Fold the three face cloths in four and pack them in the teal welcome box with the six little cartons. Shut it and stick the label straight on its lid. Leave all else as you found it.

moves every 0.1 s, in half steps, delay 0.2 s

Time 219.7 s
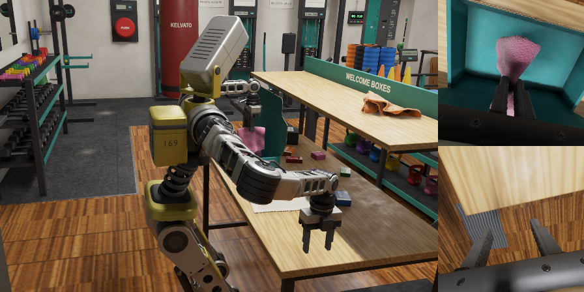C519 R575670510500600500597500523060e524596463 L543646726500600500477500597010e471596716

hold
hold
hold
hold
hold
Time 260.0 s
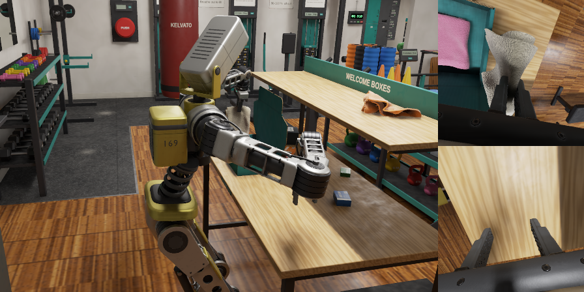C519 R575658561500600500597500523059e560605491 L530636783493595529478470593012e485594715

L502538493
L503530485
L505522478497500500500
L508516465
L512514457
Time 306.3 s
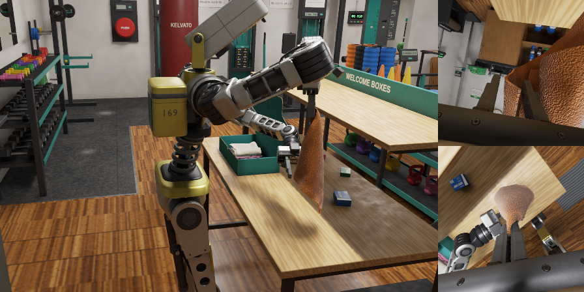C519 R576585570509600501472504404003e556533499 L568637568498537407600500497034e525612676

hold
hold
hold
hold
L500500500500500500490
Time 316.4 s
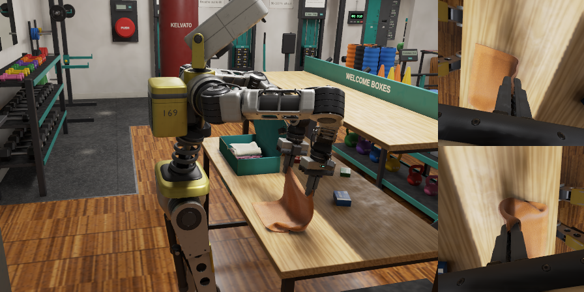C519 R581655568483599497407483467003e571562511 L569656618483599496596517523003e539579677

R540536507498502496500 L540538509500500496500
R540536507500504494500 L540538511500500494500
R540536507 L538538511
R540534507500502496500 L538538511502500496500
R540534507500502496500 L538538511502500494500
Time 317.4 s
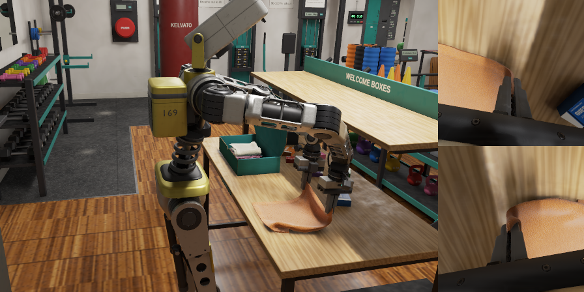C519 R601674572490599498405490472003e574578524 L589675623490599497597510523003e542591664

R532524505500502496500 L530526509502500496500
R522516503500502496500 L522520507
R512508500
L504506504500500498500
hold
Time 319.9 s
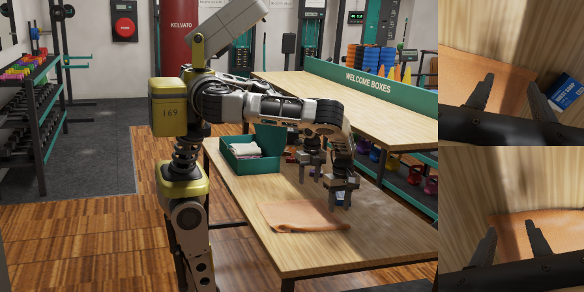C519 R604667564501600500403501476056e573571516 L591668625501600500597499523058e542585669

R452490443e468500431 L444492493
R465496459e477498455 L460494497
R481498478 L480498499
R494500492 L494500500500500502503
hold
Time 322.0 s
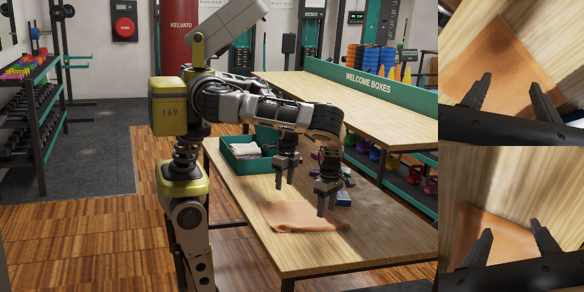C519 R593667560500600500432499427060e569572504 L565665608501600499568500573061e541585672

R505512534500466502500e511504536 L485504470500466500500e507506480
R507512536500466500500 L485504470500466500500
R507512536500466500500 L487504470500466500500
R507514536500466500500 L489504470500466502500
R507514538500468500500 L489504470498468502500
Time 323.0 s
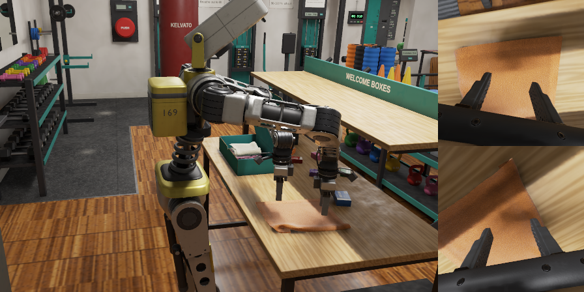C519 R597674579500600500488500401060e574578523 L558668592500600500511500599061e543592660

R527530555500470498500 L497558472500470498500e493534464
R521530539500474498500 L497554480500474498500
R511530520500480500500 L500544490498480500500
R504526508 L500532496
R502522502 L500524500500498500500
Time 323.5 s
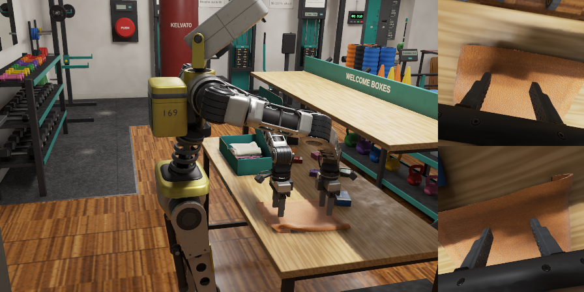C519 R603682592500600499515499401060e573587539 L557681585500600500484500599061e542600651

R500518500 L500518500
R502514498 L500516500
R500510500 L500510500
R500506500 L500506500
L500502500500500500497
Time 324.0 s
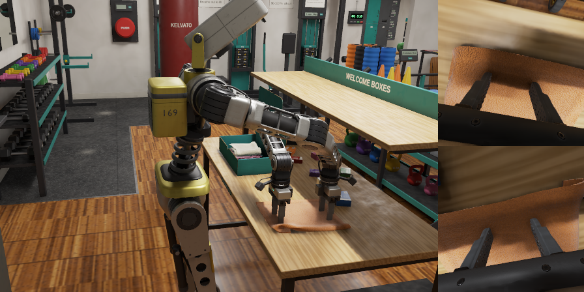C519 R603687592500600499517500402060e571591542 L557686584500600500482500598061e540604649

R500502500 L500502500500500500509
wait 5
R500504500 L500504500
hold
hold
R500502500500498500492 L500504500500500500492
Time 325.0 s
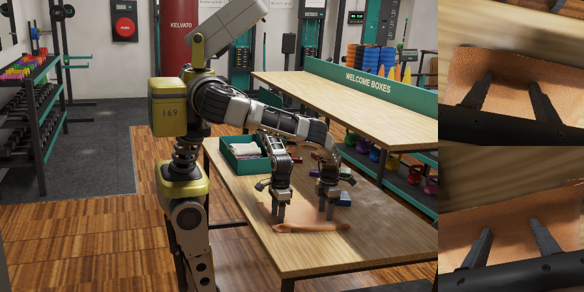C519 R603687592500600500517500402060e571592542 L557687584500600500482500598060e540605649

hold
R500504500500500500500
hold
hold
R500502500500500500493 L500504500500500500493
hold
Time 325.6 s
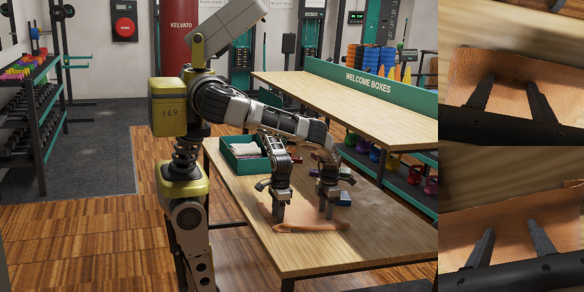C519 R603687592500600500518500402052e571592542 L557687584501600500482500598052e540605649

hold
R500504498500500500492 L500504502500500500492
hold
hold
R500502498500500500492 L500504500500500500492
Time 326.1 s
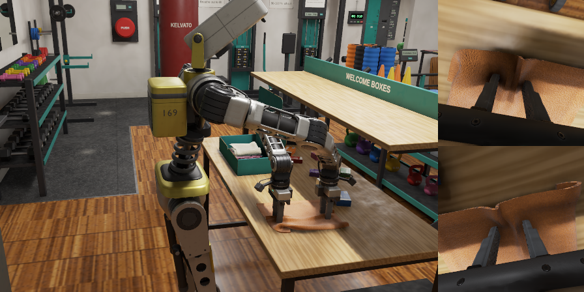C519 R603687593500600500518500402037e571592542 L557687584501600500482500598037e540605649

hold
hold
R500504498498500500493 L500504500500500502493
hold
hold
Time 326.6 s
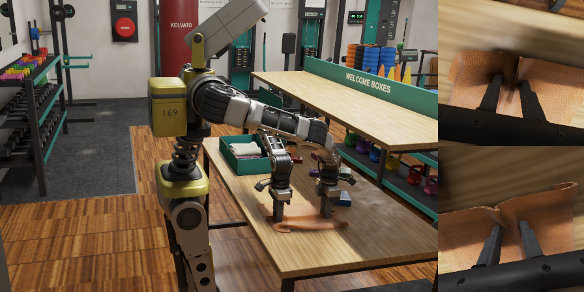C519 R603687593500600500518500402023e571592542 L557687584501600500482500598023e540605649

hold
R500504500500500500492 L500504502500500500492
hold
hold
hold
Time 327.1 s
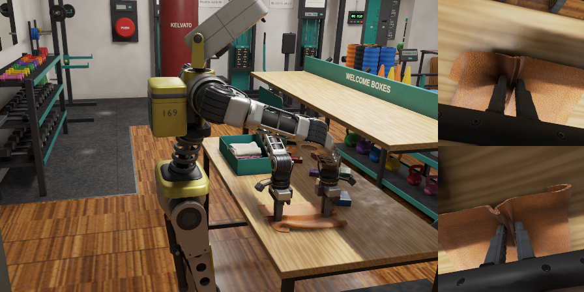C519 R603687593500600500518500402015e571592542 L557687584500600500482500598015e540605649

R500504498500500500494 L500504502500500500494
hold
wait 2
R500504498500500500495 L500504500500500500495
R500504498500500500495 L500504500500500500495
hold
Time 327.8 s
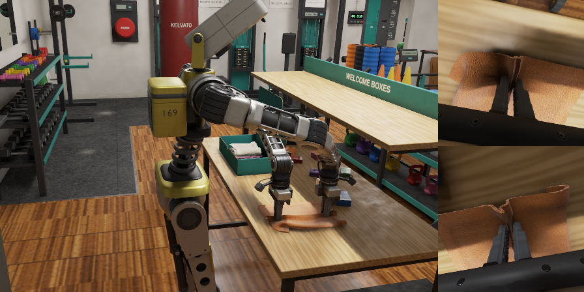C519 R603687593500600500518500402009e571592542 L557687584500600500482500598009e540605649

hold
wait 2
R494494490498508502500 L492494502500506500500
R490484482498514502500 L484484504500512500500
R485474474500520500500 L480474507500520500500
R481466468500524498500 L478466507500524500500
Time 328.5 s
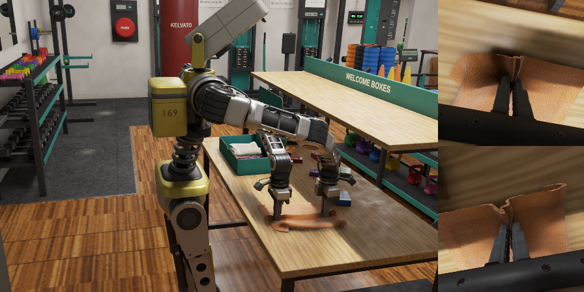C519 R602686591500600500514500401007e571591541 L556686585500600500485500599007e540604649

R481464464500528500500 L484466506500526500500e510472516
R483466462500530500500 L492466508500528500500e512470512
R485468460500532500500 L498468508500532500500e510472512
R487468460500532500500 L500468510500534502500e508474512
R487470458500532502500 L502470510500534502500e508474512
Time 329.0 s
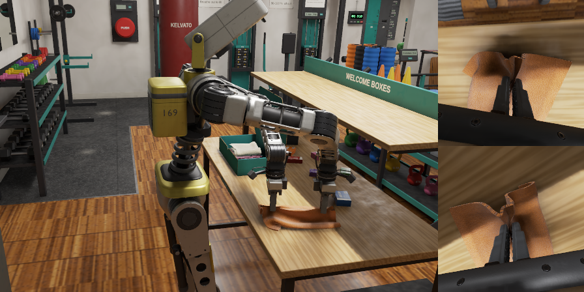C519 R597677583501600500491500400006e574582529 L552677587501600500508500600007e542598654

R487472456500534502500e497468458 L502470510500534500500
R491472456500534500500 L502470510500534500500
R493470458500534500500 L506470510500532500500
R495470458498534502500 L508472506500532500500
R499468458498534500500 L512470502500534500500
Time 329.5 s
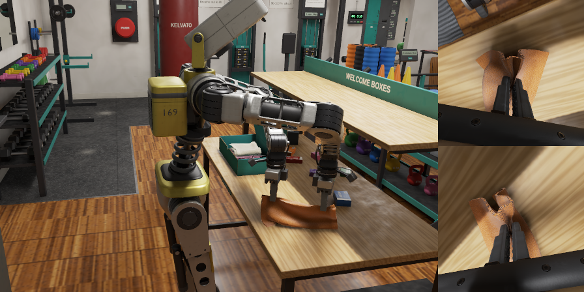C519 R594669571501600500462501408006e573574517 L553669589500600499538500592007e544591657

R501468458500532500500 L520468501500534500500
R501468458500532500500 L528466501502534500500
R503468460500534500500 L538468501502534500500
R505468460500534500500 L544470501500534500500
R505470462500534500500 L550470501500534500500
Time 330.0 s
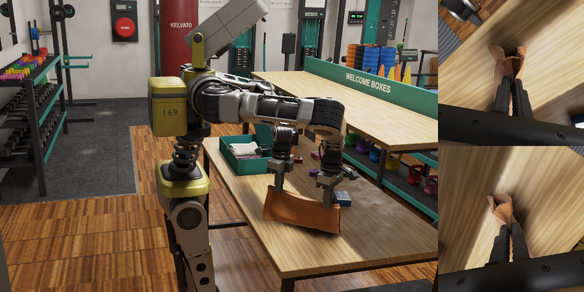C519 R594660559500600500433500426006e569567503 L559660590500600500567500574007e546584658

R505474464500534500500 L550474501500534500500
R505480468500534500500 L548478499500534500500
R505484470500532502500 L548482499500534500500
R507484474500530502500 L548484499500532500500
R507486476498530500500 L550486499500530498500
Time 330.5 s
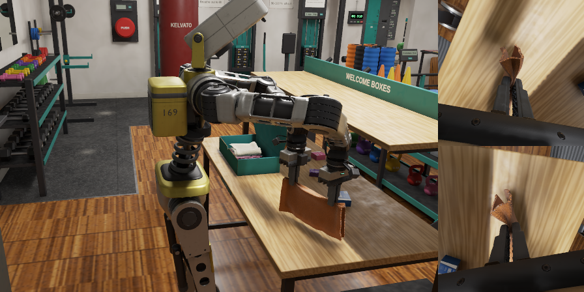C519 R595654550500600500415500447006e565565496 L571654590500600500584500554007e547580656

R507488478498532500500e492490488 L552488497500532498500
R505492480500530500500e494490492 L552490497500530500500
R506494486500524500500 L542494499500524500500
R504498490500516500500 L528498499500518498500
R504498494500510500500 L514498500
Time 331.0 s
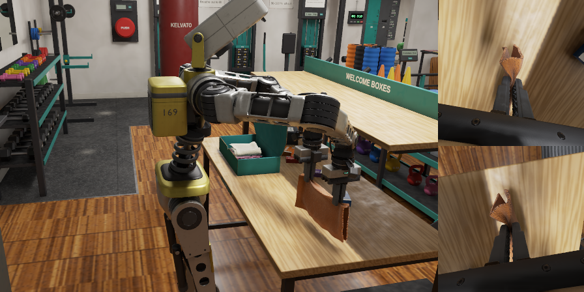C519 R597651545500600500404500472006e562563491 L585650589500600500596500529007e548579650

L506500500500504500500
R500500500 L500500500
hold
hold
hold
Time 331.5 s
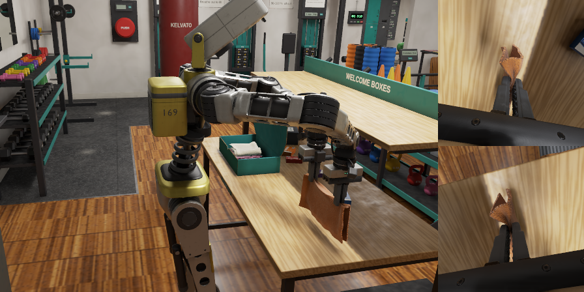C519 R598650544500600500403500477006e561562491 L587650589500600499597500523007e548579648

hold
hold
hold
hold
hold
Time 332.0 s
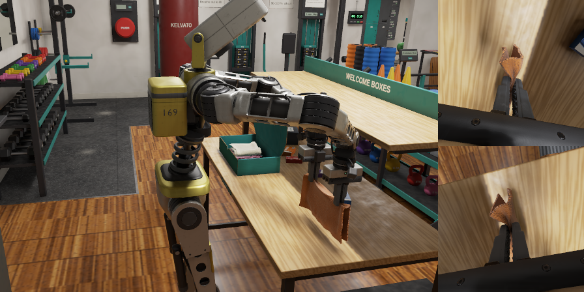C519 R598650544500600500403500477006e561562491 L587650589500600499597500523007e548579648

hold
hold
hold
hold
hold
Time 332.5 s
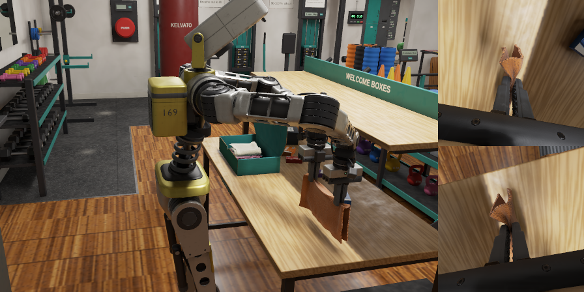C519 R598650544500600500403500477006e561562491 L587650589500600499597500523007e548579648

hold
R500510500 L500512500
R498522500 L500522500e500506494
R496532498 L498530500e500508494
R494532498 L494532498
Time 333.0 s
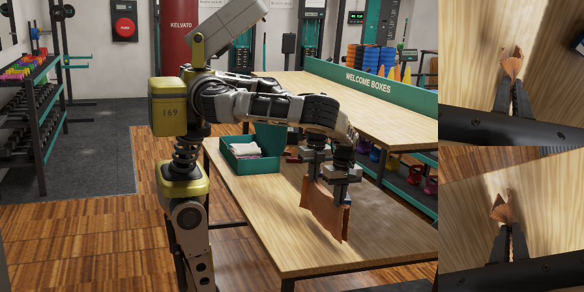C519 R598652544500600500403500477006e562563491 L587652589500600499597500523007e548580648

R490526498500500498500 L488526498500500498500
R484516496500500496500e492516486 L482518496502500496500
R474510495500502496500e483518474 L474512495502502496500
R466510491502502496500e481512472 L466508491502502496500
R462510491502500494500 L464508491502500496500
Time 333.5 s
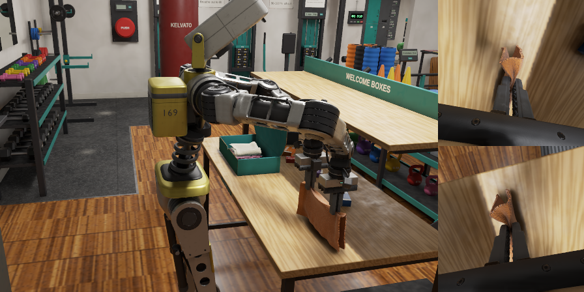C519 R595658543502600500403501477006e561567491 L584658589502600500597498523007e548582648

R462510491502500494500 L464510491502500494500
R466514491502500494500e477520477 L466514493502500494500
R472518493502502494500e481522480 L470518493502502494500
R474524493502502494500e486518486 L472524493502502494500
R474528495502500494500e486524488 L472528493502500494500
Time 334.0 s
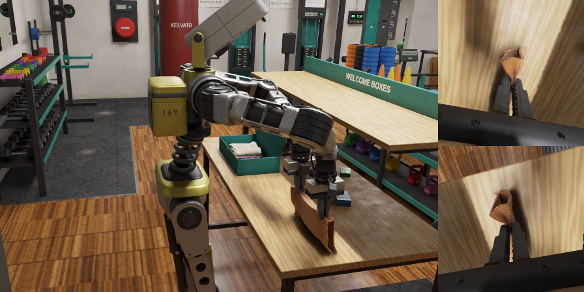C519 R584662541507600502403507477006e555571483 L574662586507600502597492523007e547583649

R474530495502500492500e482528484 L474530495502500492500
R474532493502500492500 L474532493502500492500
R474530493502500492500 L474532493502500492500
R474530493502500492500e482526488 L474530493502502492500
R472528495502500492500e480530489 L474528495502502492500
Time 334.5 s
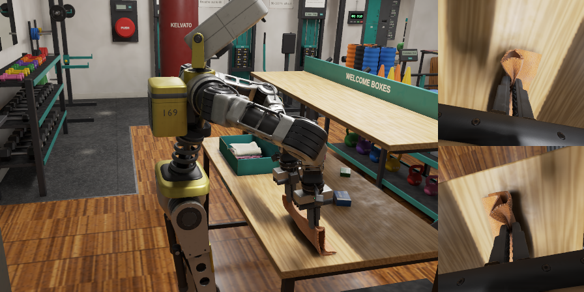C519 R578669539513599503404513477006e552576480 L568669585513599503596486523007e547586648

R472528493502500492500e480526489 L474526493502500492500
R472526493502500492500e478524487 L472528495502500494500
R472526493502500494500e476528489 L472526495502500494500
R472526493502502494500e476526489 L472526495502500492500
R472526493502502492500e478524491 L472526493502500492500
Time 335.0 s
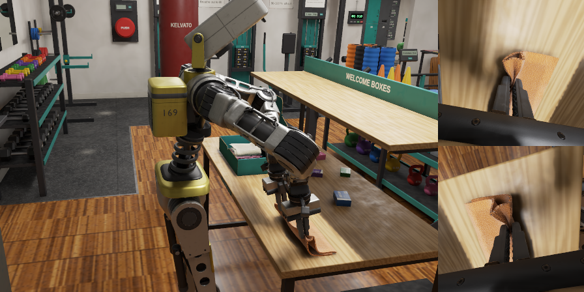C519 R571677537520598505405520477006e547582477 L560677583519598504595480523007e546590645

R472526493502500492500e476524491 L472526493502500492500
R474524493502500492500e476522491 L472524493502500492500e490528488
R478518495502500494500e480518493 L478518495502500494500e488532494
R484512498502500496500e486512494 L484514496502500496500e488528498
R492508498 L492506498
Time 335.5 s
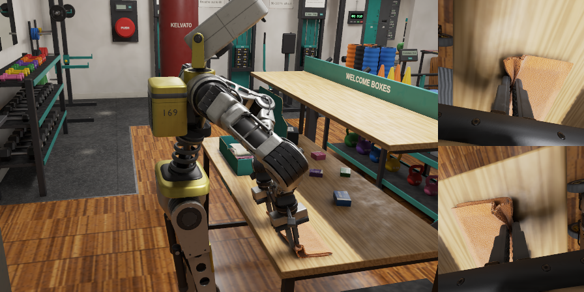C519 R563684535526597506406526478006e540589474 L553683581526596506594473522007e544596642

R498504500500500498500 L498502500
hold
R500500500
hold
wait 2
R502500498
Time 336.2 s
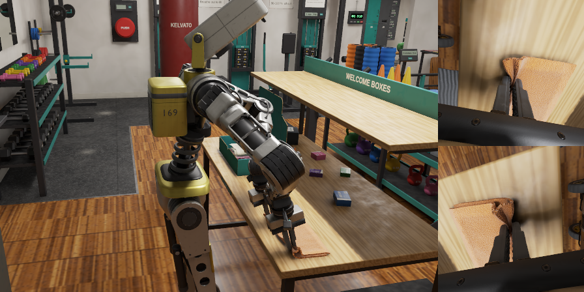C519 R562685535527596506406528478007e539591473 L551685581527596506593472522007e542600642

hold
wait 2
R500500500500500500504 L500500500500500500504
R500500500500500500523 L500500500500500500522
R500498500498498502500e492506496 L500498500
R498496500498498502517 L498496498500500500518
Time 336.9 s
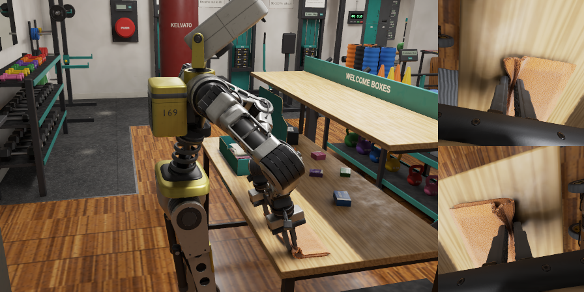C519 R562685535527596506406527478025e538590473 L551685581527596506593472522025e542600642

R494494498500498502500 L496492498
R494490498498496502505 L494488498500500500505
R492474496496490506500 L488474500498500504500
R490458494494486510505 L484458500498500508505
R490450494494482510500 L484450502498498510500
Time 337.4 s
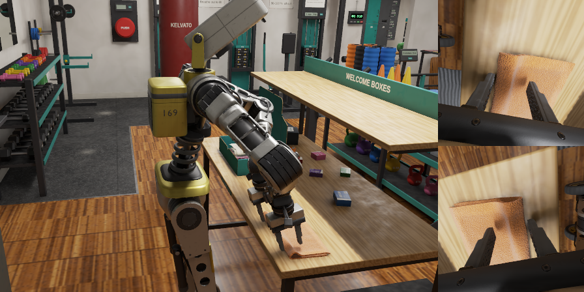C519 R561683535524597505407525475052e537591472 L550682580527596506594473522052e543599642

R490448496494478510500 L486450500498494510500
R494450500494472506500 L492456504496486506500
R498454504496468504504 L494460508496478504504
R500458506496468504500 L496464512496476504500
R502460508496468502500 L496464516498476504500
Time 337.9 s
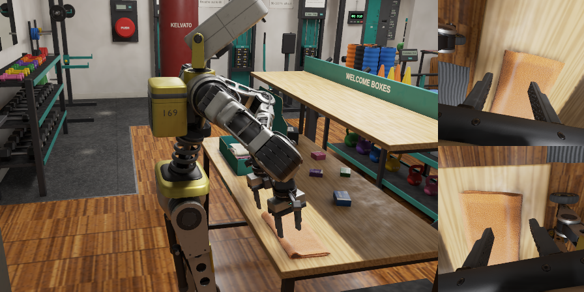C519 R559668534516599505414516452061e535582469 L547669581519598505593481532061e545593647

R504460508496468502500 L497464520498476504500
R502458510496468502504 L497466524496476504504e501484528
R504460514496468504500 L499466530496476504500e499482536
R506460516496468504500 L499466534496476504500e497484540
R506462516496468502500 L497468538496476504500
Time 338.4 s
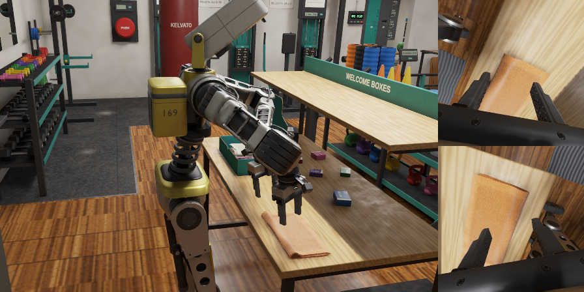C519 R559658536512599505429512430065e534579468 L546660586515599505585485550065e545591653

R506462518496466502504 L497470542498476504504
R509464520496466502500 L497470546498476504500
R513464524496468502500 L499472550496478504500
R513466526498468504500 L499474554496478504500
R515466528498468504504e533490521 L500476558496476504504
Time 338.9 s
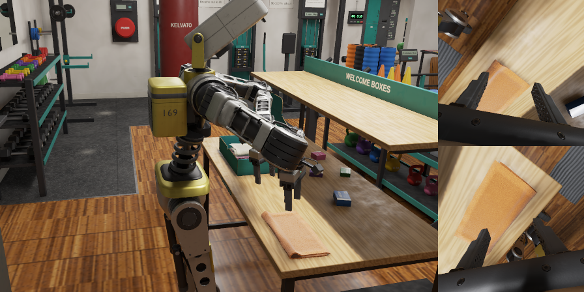C519 R561648541508600505454508412069e538578470 L545652598510599505572490569069e543587665

R515468528496468502500 L500476562498476504500
R517468530496468502500 L500478566498476504500
R519470534496468502500 L498480570496476504500
R521472535496468502505 L498484574496476504504
R523474537496468502500 L500486576498476504500
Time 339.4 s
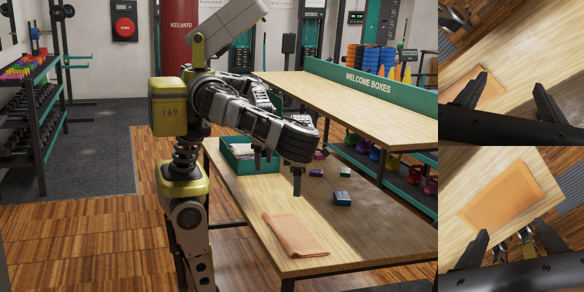C519 R565639549504600504482504402073e547576476 L545645614505600503556494583073e536583682

R525474539496468502500 L500486578498476504500e442478564
R527476541496468504500 L500488582496476504500e432478564
R527478541498468504500 L500492584496478504503e428482558
R523484533498474502500 L502496570498482502500
R517490524498484500503 L501498548500488502500
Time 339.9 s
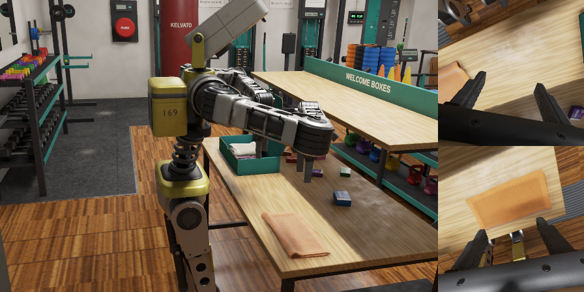C519 R572632559500600501512501401078e558575486 L545642635501600500536499593080e520579700

R508496512500492500500 L501498524500494500500
L500500508500498500500
R500500500500500500500
hold
hold
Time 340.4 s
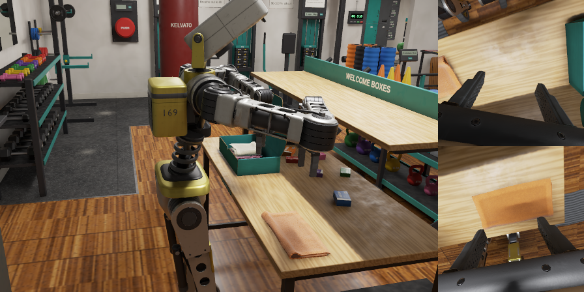C519 R575630563500600500523500403081e562575492 L545641644501600499529500596080e510577707

hold
R500504500 L500504500
R500516500e500510500 L500514500e502514500
R500532500e500526500 L500530500e502530500
R500544500e500544500 L500544500e500546500
R500552500e498552500 L500554500e500552498
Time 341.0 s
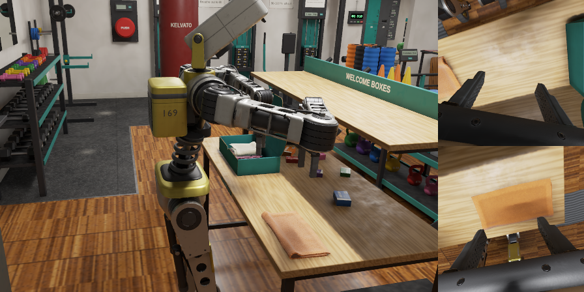C519 R575632563500600500523500403081e563576492 L545643644500600500529500596080e510578707

R500552500e498546500 L500552500e502546498
R500544500e500540500 L500544500e502540500
R500542500e500542500 L500544500e500544500
R500542500e500544500 L500542500e500544500
R500542500e500544500 L500540500e500542500
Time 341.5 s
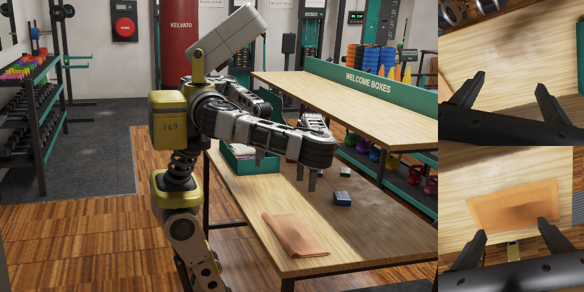C519 R575645563500600500523500403081e562587493 L545656644500600500529500596080e510590707

R500538500e500540500 L500538500e500540500
R500530500e500534500 L500528500e500536500
Re500520498 L500514500
hold
hold
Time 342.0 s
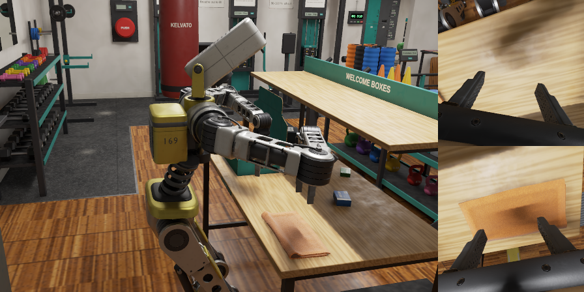C519 R575655563500600500523500403081e563598492 L545666644500600500529500596080e510601707

hold
hold
R501502476500494500500 L507502476500496500500
R501502452500488500500 L513502448500490500500
R502500428500484500500 L520502421500486500500
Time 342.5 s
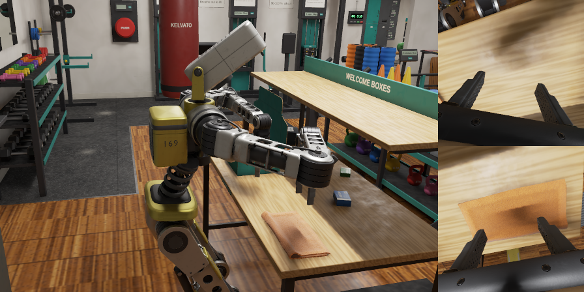C519 R575655563500600500523500403081e562599492 L546666644500600500528500596080e510602707

R504500418500480500500 L524502411500482500500
R504500416500478500500 L524504407500480500500e578510426
R502500418500476500500 L524506407500480500500
R502498422500476500500 L524506409500482500500
R502498424500476500500 L522508411500482500500
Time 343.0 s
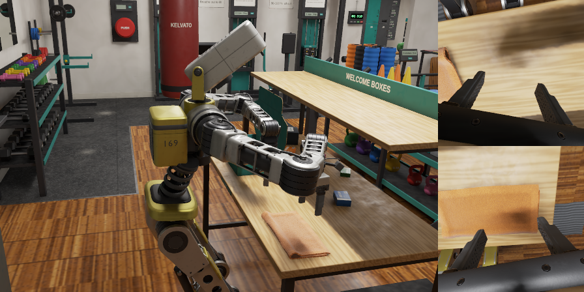C519 R576655543500600500540500408081e550598478 L551667622500600500513500599080e528605693

R500500430500478500500 L522508413500482500500
R500500434498478500500 L522508417500482500500
R500498438498476500500 L522510419500482500500
R500498440500476500500 L522510419498480498500
R499498444500478500500 L520510421498482498500e522506423
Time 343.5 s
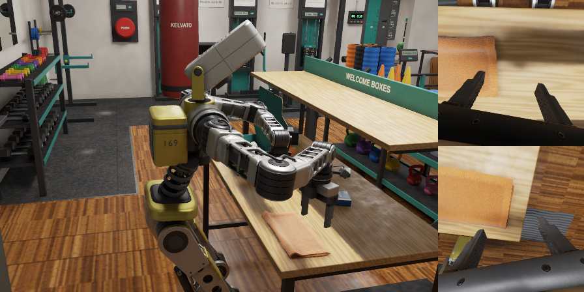C519 R576655524500600500559500419081e534595467 L557669599499600501496499600080e541610671

R499498448500480500500 L520512421500486500500
R499498450500480500500 L522514419500490500500
R497498450500482500500 L522518417500494500500
R495496452500482500500 L522522417498496498500
R495496456500482500500 L522524421498494498500
